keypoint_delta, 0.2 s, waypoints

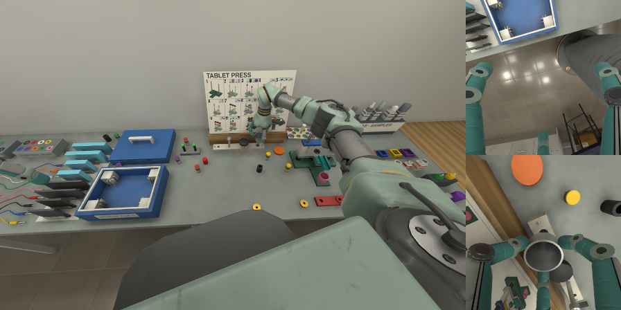R 142 576 589, 1 100 0, -78 0 -62, 47, tips 0 -31 146, 27 16 146, -27 16 146. L -407 231 108, 0 100 0, 95 0 31, 142, tips 0 82 147, 71 -41 147, -71 -41 147. Base. Camera 681, 0 78 63, 100 0 0

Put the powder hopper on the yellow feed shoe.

R519463498484501493512500506t500507498i490495497m510495497 L500500500500500499500500499 B500500500
